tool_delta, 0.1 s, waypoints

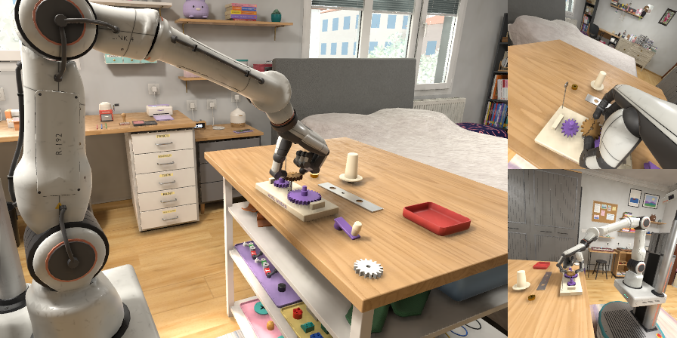R 110 326 911, -13 97 22, 88 1 47, 27, tips 23 33 156, 24 97 156, 9 64 90, -14 60 80, -31 60 72. Base. Camera 393, 0 32 95, 100 0 0

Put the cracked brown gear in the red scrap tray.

R460535489496500515484t500507498i501493498m500500500r500500500l501500500 B501500500
